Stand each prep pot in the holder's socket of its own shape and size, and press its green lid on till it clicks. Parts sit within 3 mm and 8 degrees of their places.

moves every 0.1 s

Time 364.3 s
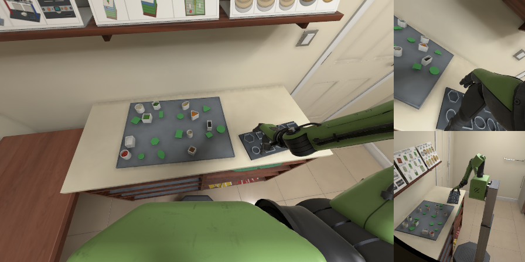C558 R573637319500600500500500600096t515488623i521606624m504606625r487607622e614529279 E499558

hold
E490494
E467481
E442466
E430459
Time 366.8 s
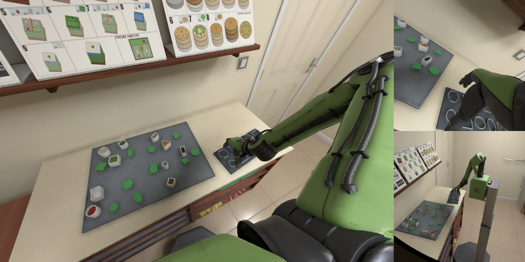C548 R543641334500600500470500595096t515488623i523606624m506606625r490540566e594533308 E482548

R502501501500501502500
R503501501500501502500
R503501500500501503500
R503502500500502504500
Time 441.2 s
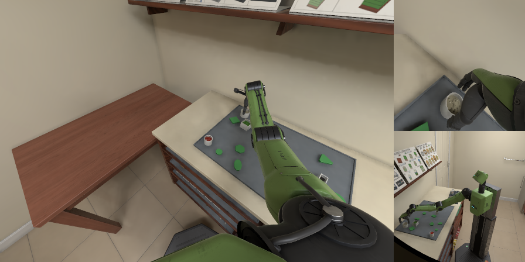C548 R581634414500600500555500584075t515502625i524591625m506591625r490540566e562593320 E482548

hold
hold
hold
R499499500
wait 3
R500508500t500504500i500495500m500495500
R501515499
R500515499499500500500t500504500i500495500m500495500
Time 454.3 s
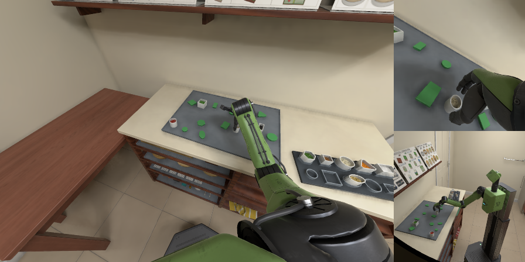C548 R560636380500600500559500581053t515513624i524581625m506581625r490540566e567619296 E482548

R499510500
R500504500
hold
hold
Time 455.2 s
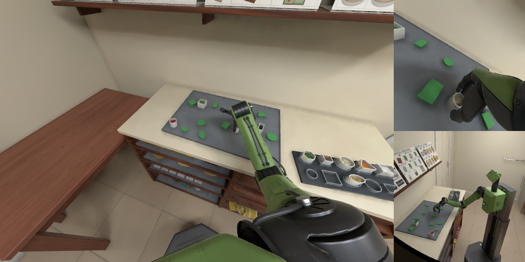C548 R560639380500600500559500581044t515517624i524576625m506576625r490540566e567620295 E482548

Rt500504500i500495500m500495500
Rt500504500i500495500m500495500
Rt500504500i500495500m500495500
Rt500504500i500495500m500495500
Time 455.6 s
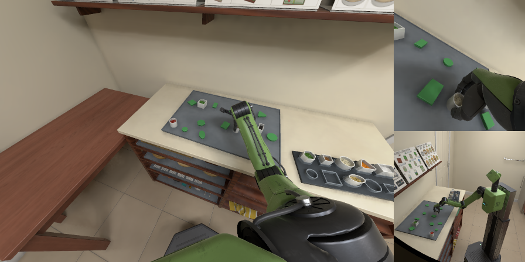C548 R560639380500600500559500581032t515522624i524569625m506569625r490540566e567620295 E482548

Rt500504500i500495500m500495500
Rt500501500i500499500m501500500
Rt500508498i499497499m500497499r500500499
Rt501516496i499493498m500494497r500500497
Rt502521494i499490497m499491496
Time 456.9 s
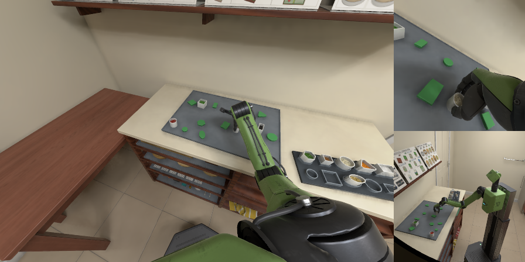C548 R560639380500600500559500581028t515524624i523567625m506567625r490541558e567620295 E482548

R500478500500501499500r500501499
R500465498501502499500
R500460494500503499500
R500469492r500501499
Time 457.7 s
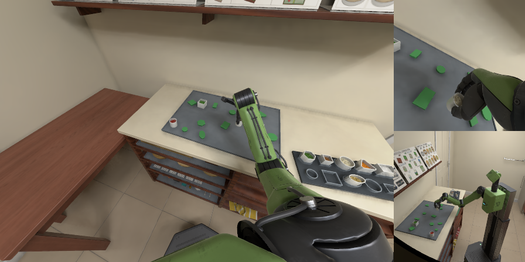C548 R560623378501600500562499579028t515524624i523567625m506567625r490543556e568615300 E482548

hold
hold
hold
R499500500
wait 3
B499500497
B496500487
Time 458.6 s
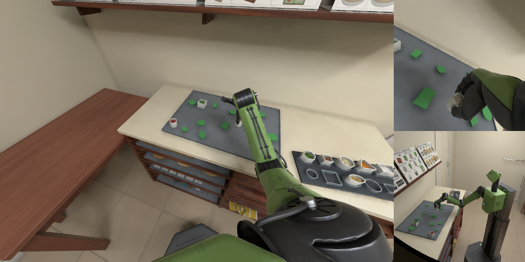C548 R560624378501600500562500579028t515524624i523567625m506567625r490543556e568615300 E482548

R500500499 B492500471
B488501455
R502499498 B484501442
B481501433
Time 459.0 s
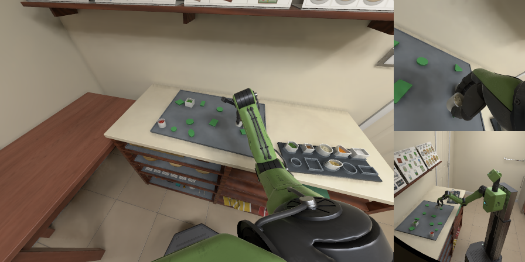C548 R560624377501600500562500579028t515524624i523567625m506567625r490543556e568615300 E482548

B479501427
R500499499 B479501424
B479501425
B480501429
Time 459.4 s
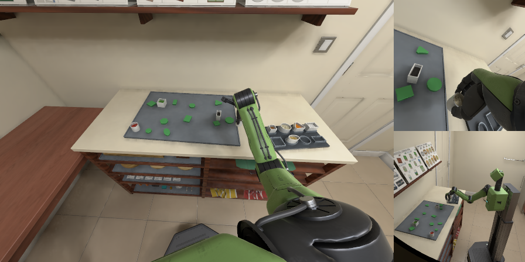C548 R560624378501600500562499579028t515524624i523567625m506567625r490543556e568615300 E482548

B482501438
B486501450
B490501463
R498500501 B494500479
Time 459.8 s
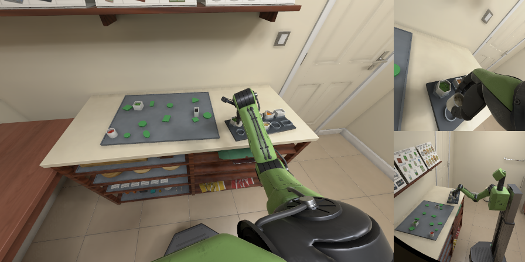C548 R560623378501600500562499579028t515524624i523567625m506567625r490543556e568615301 E482548

hold
R498500501
hold
hold
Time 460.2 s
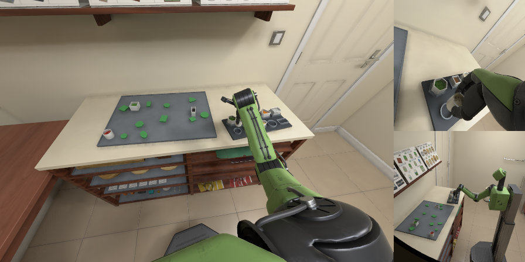C548 R560624378501600500562500579028t515524624i523567625m506567625r490543556e568615300 E482548

hold
R502508498i499490498
R504517496
R504521496
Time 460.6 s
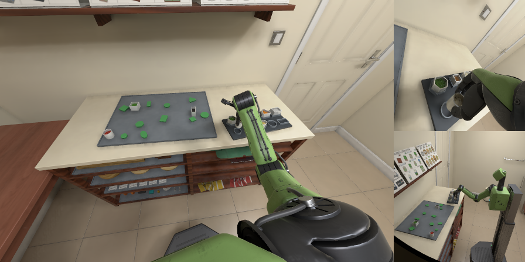C548 R560626377501600500562499579027t515524624i524567625m506567625r490543556e569617298 E482548

R503519498500500500500
R501516499
R500513500
R499511500500499500500
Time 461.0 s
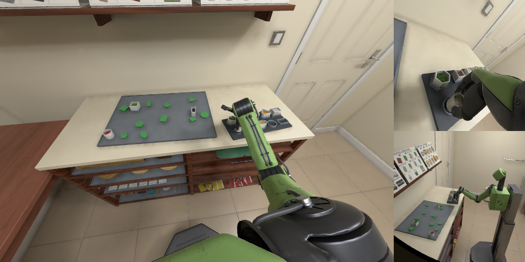C548 R561633376501600500562500578027t515524624i524567626m506567625r490543556e569619295 E482548

R499512500
R500511500500499500500
R500510500
hold
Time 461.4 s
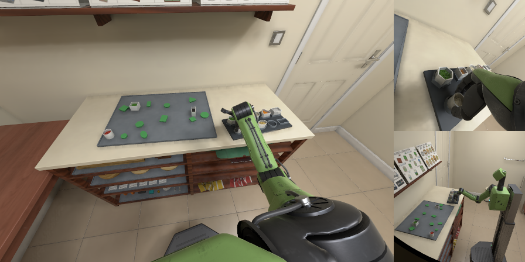C548 R561638376501600500561500579027t515524624i524567626m506567625r490543556e569620293 E482548

hold
hold
Rt502515496i499493498m499493497
R500499500t501505499i500498499m500497499
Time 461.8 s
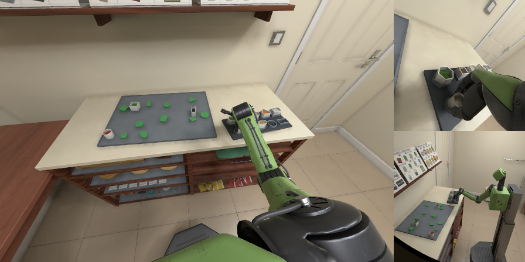C548 R561639377501600500561500579028t515524624i524567626m506567625r490543556e569620293 E482548

Rt500499500i500501500m500501500
R500497500t500498500i500502500m501502500
R499488500t499497500i500503500m500503500
R499478502501501500500t500496500i500504500m500504500
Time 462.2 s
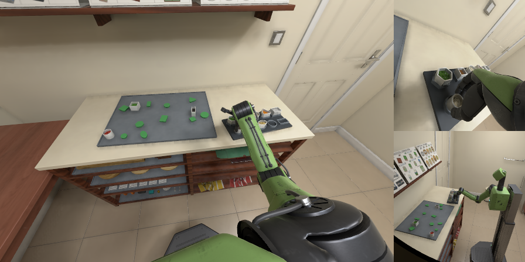C548 R561635377501600500561499579034t515521624i524570626m507570625r490543556e569620294 E482548

R496471510502502502500t500489500i500512500m500512500r500498504
R492471520504503504500t500484500i500518500m500518500r500497506
R488480531505502507500t500488500r500498508
R486492538506501508500
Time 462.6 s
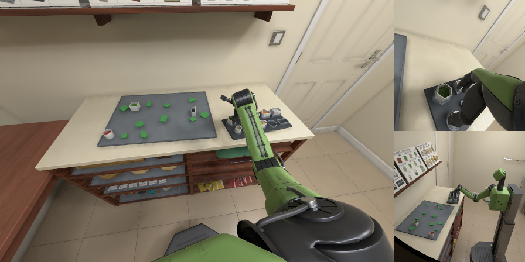C548 R557626386494600506564499577066t515507624i524588626m506587625r490540563e565615302 E482548

R487498537505500507500r500500504
R489500531505500506500
R493500518
hold
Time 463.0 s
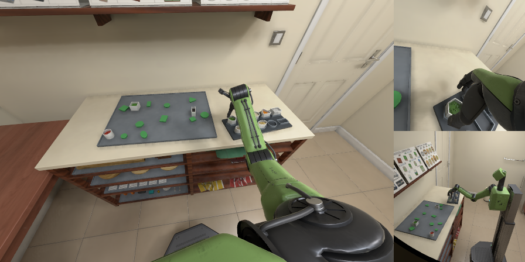C548 R553626397487599510564500577068t515506624i524589626m506588625r490540566e559611308 E482548

hold
hold
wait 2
R501500500
hold
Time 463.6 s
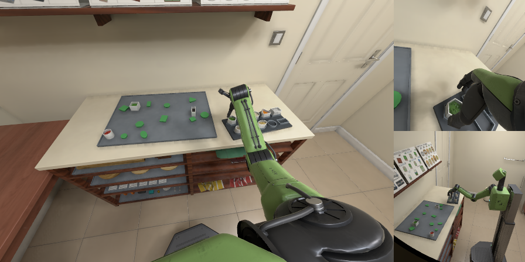C548 R553626397487599511564499577068t515506624i524589626m506588625r490540566e560612308 E482548

hold
hold
B502500503
R500500500 B507500511
B514500525
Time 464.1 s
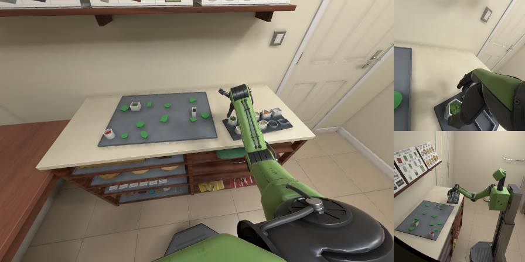C548 R553626397487599511564499577068t515506624i524589626m506588625r490540566e559612308 E482548

R498501502 B523501539
B530501552
R497501502500500500500 B536502562
B541503570
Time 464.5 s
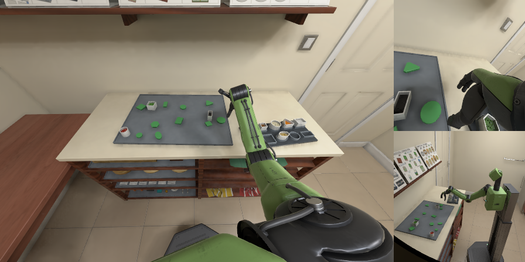C548 R553626397487599511564500577068t515506624i524589626m506588625r490540566e559612308 E482548

B545503576
B547503578
R499500501 B548504580
B548504582
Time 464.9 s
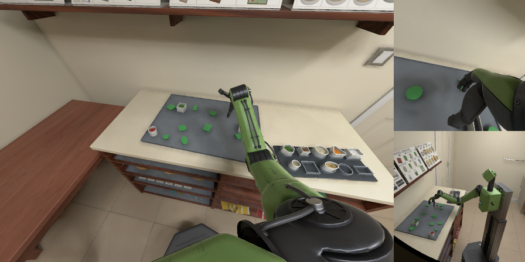C548 R553626397487599511564500577068t515506624i524589626m506588625r490540566e555612312 E482548

R498499500 B546504578
B543503571
B539503563
R501499498 B533502553
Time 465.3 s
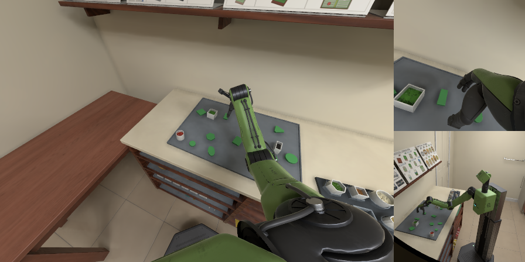C548 R553626397487599511564500577068t515506624i524589626m506588625r490540566e557611310 E482548

B526502543
B518501529
R501498498 B511501517
R502498498
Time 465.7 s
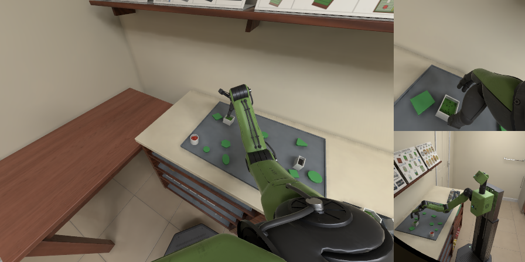C548 R553626397487599511564500577068t515506624i524589626m506588625r490540566e560612307 E482548

hold
hold
hold
R499501501
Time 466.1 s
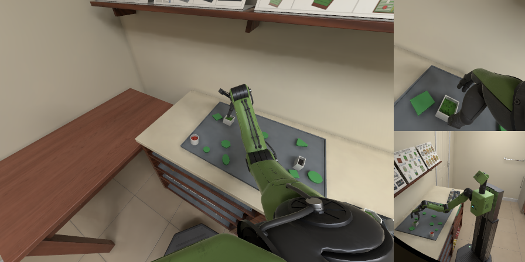C548 R554626397488599511564499577068t515506624i524589626m506588625r490540566e560612308 E482548

hold
hold
hold
R498508501
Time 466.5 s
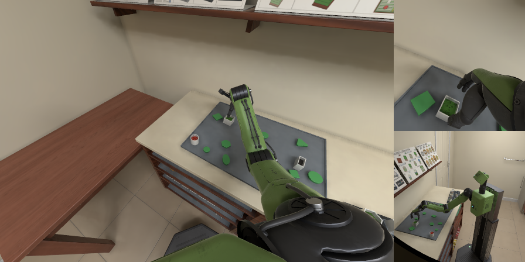C548 R554626397487599511564499577068t515506624i524589626m506588625r490540566e560612308 E482548

R497516503500499501500
R497519503
R497516502
R498510501
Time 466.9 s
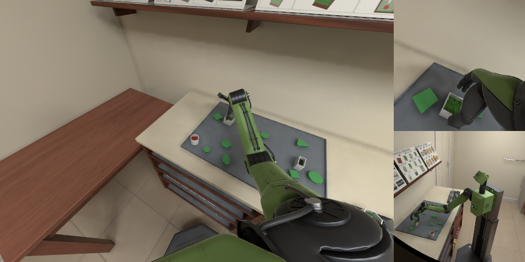C548 R553632398486598511563500578068t515506624i524589626m506588625r490540566e559613306 E482548

R499504500501500500500
hold
R500500500500500500500
hold
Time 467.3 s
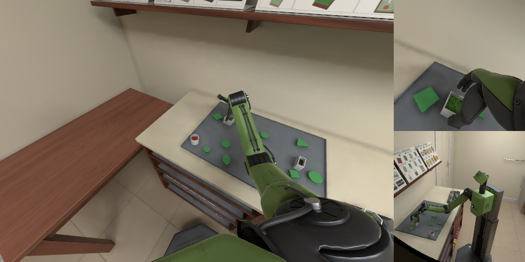C548 R552634398486598511563500578068t515506624i524589626m506588625r490540566e559614306 E482548

hold
R499507500t500505500i500496500m500496500
R499514500t500506500m500495500
R499515499i500496500m500495500
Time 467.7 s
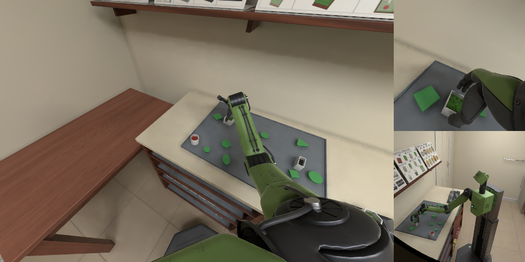C548 R552635398486598511563500578064t515508624i524587626m506586625r490540566e559615305 E482548

R500510499500500500500t500505500i500495500m500495500
R500504500t500504500m500495500
Rt500504500i500495500m500495500
Rt500504500i500495500m500495500
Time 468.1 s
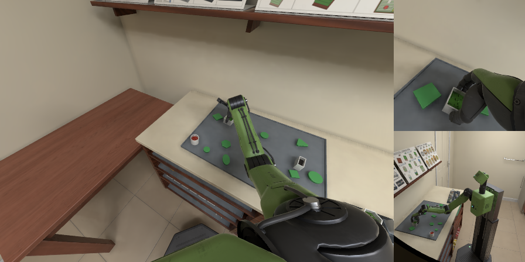C548 R552639398485598511563500578051t516514624i524581626m506579625r490540566e559615304 E482548

R500500500t499504500i500495500m500499500
Rt499499500i500495500m500501500
Rt500504500i499498500m500497500
Rt501512498i499495499m500493498r500500498
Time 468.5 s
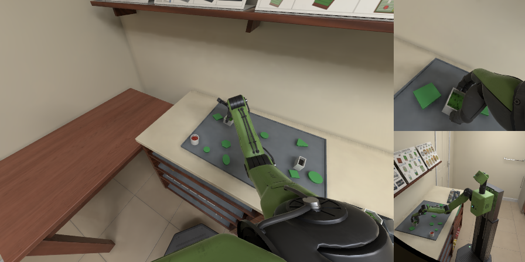C548 R552639398485598511563500578049t515514624i524577626m506579625r490540566e559615304 E482548

R500498500t502520497i499492499m500490498r500500497
R500485500t502521496i499491498
R501470498501502500500t501521496i499489498m499489497r500500497
R505461487501506500500r500500497
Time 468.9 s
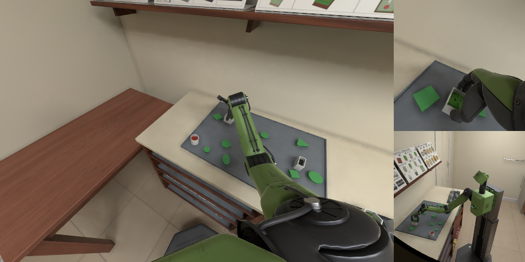C548 R552633398486598512563500577045t515517624i524577625m506577625r490540562e559614305 E482548

R510463472500510500500
R517476458500514500500r500501497
R520491451499516500500
R520499451499516499500
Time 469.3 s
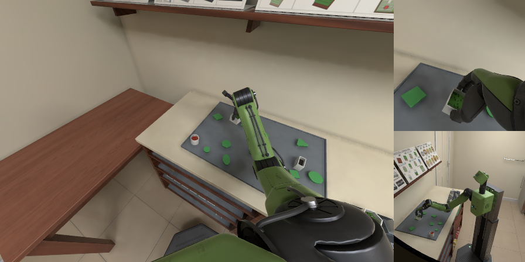C548 R558623383488598515576500565045t515517624i524576625m506576625r490541559e567615301 E482548

R517500458499514499500r500501498
R510500474499509499500
R504500490
Rr500501499
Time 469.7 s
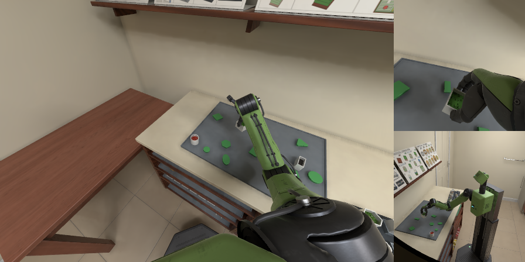C548 R563623372491598516584499554045t515517624i524576625m506576625r490542557e573617295 E482548

hold
B500500499
R500500499 B500500495
B499500486
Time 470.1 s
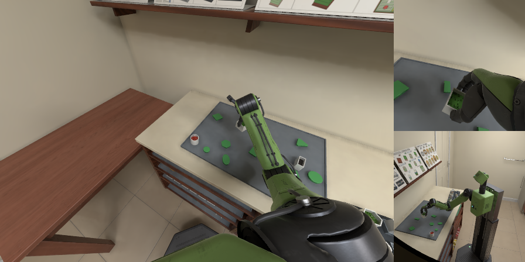C548 R563623372491598515584499554045t515517624i524576625m506576625r490543556e573617295 E482548

B498500475
B498500466
R501499499 B497500458
B497500449
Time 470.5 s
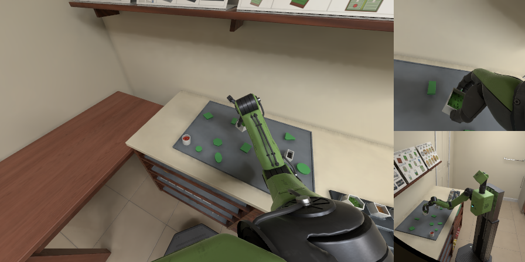C548 R563623372491598515584499554045t515517624i524576625m506576625r490543556e574617295 E482548

B496500440
R501499499 B496500433
B495500428
B495500423
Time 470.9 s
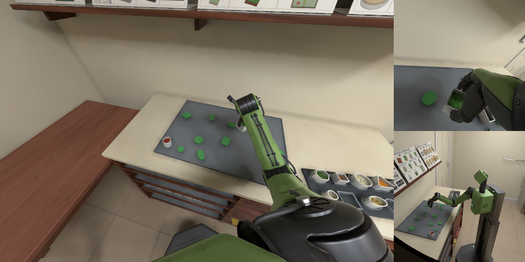C548 R563623372492598515584499554045t515517624i524576625m506576625r490543556e574617295 E482548

R500500499 B495501419
R500500499500500500500 B495501416
B495501415
B495501416
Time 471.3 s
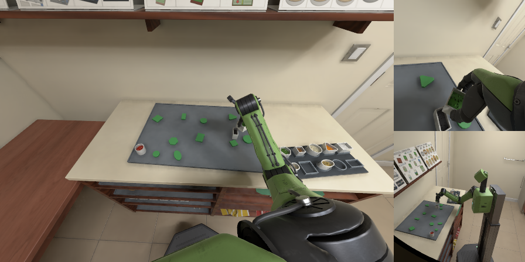C548 R563623372492599515584499554045t515517624i524576625m506576625r490543556e576617292 E482548

B496501417
B496501418
B496501422
R500499500 B496501427
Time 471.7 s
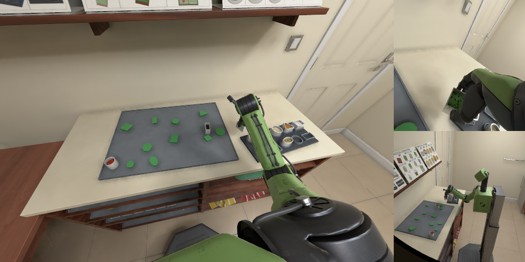C548 R563623372492598515584499554045t515517624i524576625m506576625r490543556e574617295 E482548

B496501435
B497501441
B497501449
B498501457
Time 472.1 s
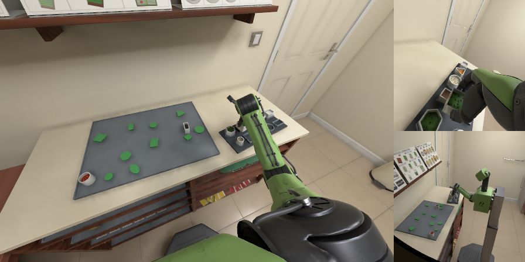C548 R563623372492598515584499554045t515517624i524576625m506576625r490543556e574617295 E482548

R499499500 B499501467
B500501477
B500501487
R499500500
